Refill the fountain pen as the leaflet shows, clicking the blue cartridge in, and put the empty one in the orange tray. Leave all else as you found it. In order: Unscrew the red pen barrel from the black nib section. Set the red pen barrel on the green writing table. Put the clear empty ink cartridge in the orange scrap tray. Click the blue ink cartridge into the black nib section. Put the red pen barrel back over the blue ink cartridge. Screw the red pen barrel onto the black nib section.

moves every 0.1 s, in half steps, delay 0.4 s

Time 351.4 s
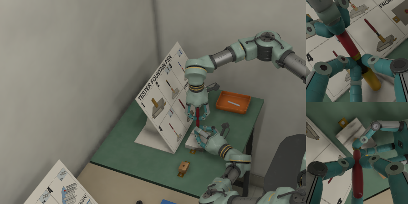C542 R517801560500600500484500401009t500488646i512506645m490506645e585732576 L517819558438500579579500562004t500516645i506495644m496496642e525797450

R501496496500586500500m512487490
R503496497500564500500
R500496497500478500500i479496488m511485490 L500496497
Lt500474484
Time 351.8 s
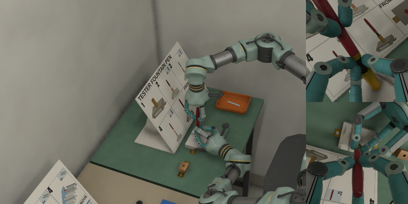C542 R517801560500600500435500424009t500488646i513505645m491508645e586734576 L517819558439500579579500561004t500516645i506495644m496495642e525797450

Ri479498489m511483490
hold
hold
R503498497t500508497i489497495m508492495 L500498497t500476486i473518475m523516478
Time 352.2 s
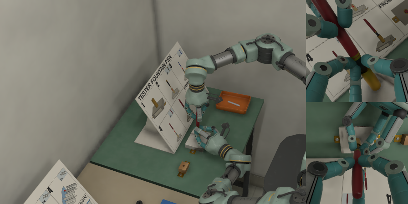C542 R517801560500600499421499439009t500488646i512504645m491509645e586736576 L517819558439500579579500561004t500516645i506494645m496495643e525797450

Rt500501500i499499500m501499500 Lt500488493i488510488m509508491
R503500497t500499500i501500500m499501500 L500500497t500505500i509498499m489497501
Rt500497499i502501499m498501499 Lt500512502i518492502m480491504
Rt500496499i502502499m497501499 Lt500513502i518492503
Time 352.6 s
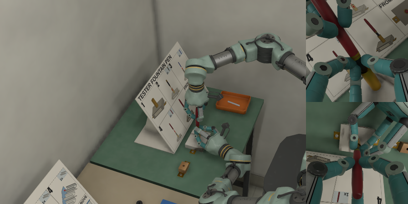C542 R517801560500600499428499430009t500488646i511505645m490507645e585735576 L517819558439500579579500561004t500515645i505494645m496495643e525797450

Rt500492500i506505500m493503500 Lt500510502m483493504
Rt500487501i511508501m488506501 Lt500503500m493497501
R503492497t500489501m489505501 L504496496t500499500m498499500
R501472496i507505501m492503501 L512494484
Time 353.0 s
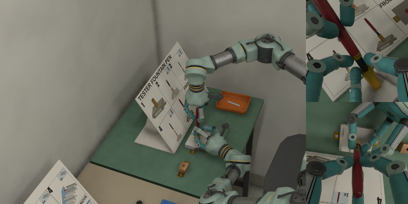C542 R517802560500600499428499430014t500485646i514506645m488509645e586735576 L516819558438500579579500562024t500523646i516490645m485490644e525798450

R501446496t500497500 L523494470
R500418497 L532492458
R501396496 L537488450
R501384496 L541482445
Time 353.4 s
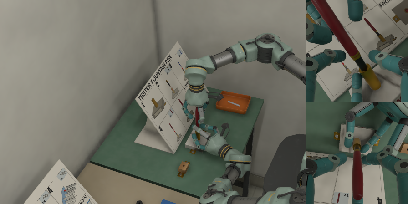C542 R517801560500600499428499430038t500472646i524513646m477514646e586735576 L517819558438500579579500562041t500529646i524486646m475485647e525798450

R501384496 L543478444
R501400496 L540478450
R501420496m499500500 L532480458
R501450499 L521486473
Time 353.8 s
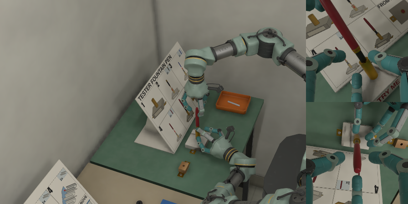C542 R517789560500600499428499430043t500470646i525514646m475515646e586729576 L521818552438501579579500562041t500528646i524486646m475485647e525800446

L510490484
hold
hold
R501496496
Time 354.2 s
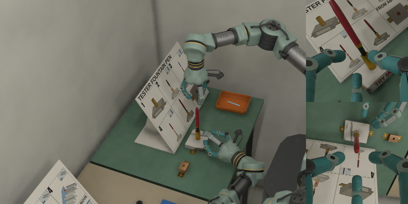C542 R517774560500600499428499430043t500470646i525515646m475515646e586719574 L528815544438501579579500562041t500528647i524486646m475485647e525804441

hold
hold
hold
R501496496
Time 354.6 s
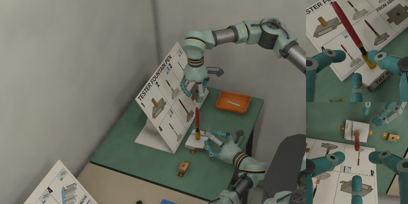C542 R517772560500600499428499430043t500470646i525515646m474515646e586717573 L528815543438501579579500562041t500528647i524486646m475485647e525804440

hold
hold
hold
hold
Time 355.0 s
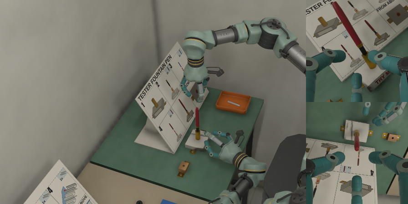C542 R517772560500600499428499430043t500470646i525515646m474515646e586717573 L528815543438500579579500562041t500528647i524486646m475485647e525804440

hold
hold
hold
hold
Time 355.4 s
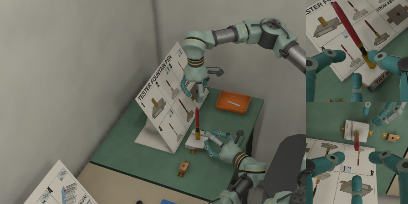C542 R517772560500600499428499430043t500470646i525515646m474515646e586717573 L528815543438500579579500562041t500528647i524486646m475485647e525804440

done
